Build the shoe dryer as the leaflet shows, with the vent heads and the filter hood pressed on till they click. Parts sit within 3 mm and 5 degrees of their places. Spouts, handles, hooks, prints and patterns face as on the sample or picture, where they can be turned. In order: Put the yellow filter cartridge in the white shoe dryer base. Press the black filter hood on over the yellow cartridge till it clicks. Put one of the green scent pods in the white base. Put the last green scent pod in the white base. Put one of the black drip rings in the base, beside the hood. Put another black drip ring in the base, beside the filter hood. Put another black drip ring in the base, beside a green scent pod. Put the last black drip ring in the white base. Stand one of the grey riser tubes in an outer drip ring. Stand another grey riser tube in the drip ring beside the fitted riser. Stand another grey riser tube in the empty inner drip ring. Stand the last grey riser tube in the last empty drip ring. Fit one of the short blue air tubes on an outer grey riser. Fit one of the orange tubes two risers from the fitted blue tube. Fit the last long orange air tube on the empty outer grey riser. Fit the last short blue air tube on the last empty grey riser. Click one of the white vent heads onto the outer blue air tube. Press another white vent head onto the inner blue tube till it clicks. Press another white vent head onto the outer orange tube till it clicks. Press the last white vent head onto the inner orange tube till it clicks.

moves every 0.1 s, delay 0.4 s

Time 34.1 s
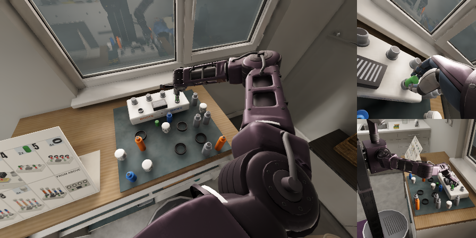C552 R497617384498600500499500600015t512523605i520551606m505551605r491535547l482535543e556546329 E463551

hold
hold
Rt501506499i499496499m500498499
R500500497t500499500i500499500m500499500
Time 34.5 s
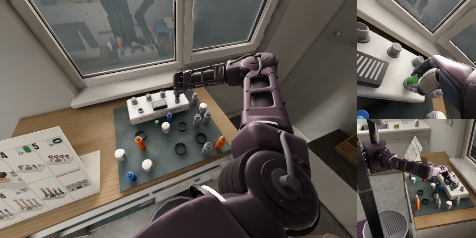C552 R497620385498600500499500600015t512523605i520551606m505551605r491535547l482535543e556548329 E463551

R500499497t500498500i500502500m500502500
R500496496t500496500i500504500m500504500
R499487495501499500500t500491500i500513500m500513500r500500501l500500501e491496503
R497479492t500488499i500516499m500516500r500498503l500500503e493491502
R487476481503497500500t500492500m500512500r500499505l500499503
R476479469504494500500i500506500l501498504
R467489459506491500500r500500502l500499503
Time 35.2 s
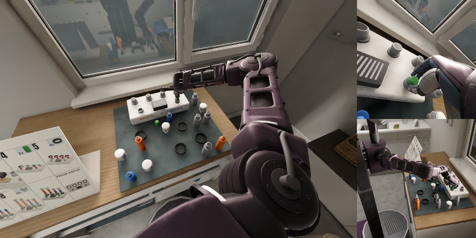C552 R497619384498600500499500600022t512519605i520554606m505554605r491535547l482535543e556547329 E463551

R465501455508489501500r500500502
R464512454509488501500i500499500l500500501e474508509
R465519456508488500500r500500502l501500501
R468526460507490500500
